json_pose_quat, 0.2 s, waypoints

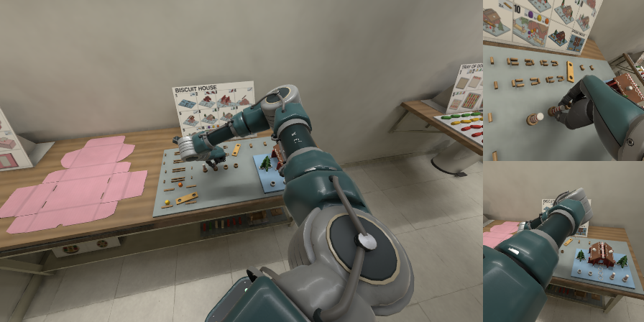R 551 -298 57, 1 -2 -100, 21 -98 2, 2, tips 15 33 125, 16 55 126, 6 44 71, -10 40 63, -21 40 57. Base. Head -43 49. Camera 111 -58 631, 48 -45 -75, -68 -73 0
{"arm": {"position": [0.551, -0.298, 0.057], "rotation": [0.012, 0.994, 0.106, 0.002], "gripper": 0.002, "thumb": [0.015, 0.033, 0.125], "index": [0.016, 0.055, 0.126], "middle": [0.006, 0.044, 0.071], "ring": [-0.010, 0.040, 0.063], "little": [-0.021, 0.040, 0.057]}, "base": [0.000, 0.000, 0.000], "head": [-0.750, 0.849]}

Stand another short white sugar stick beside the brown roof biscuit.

{"arm": {"position": [0.551, -0.298, 0.060], "gripper": 0.000, "thumb": [0.016, 0.040, 0.122], "index": [0.018, 0.046, 0.123], "middle": [0.006, 0.044, 0.069], "ring": [-0.010, 0.040, 0.060], "little": [-0.020, 0.041, 0.055]}, "head": [-0.748, 0.849]}
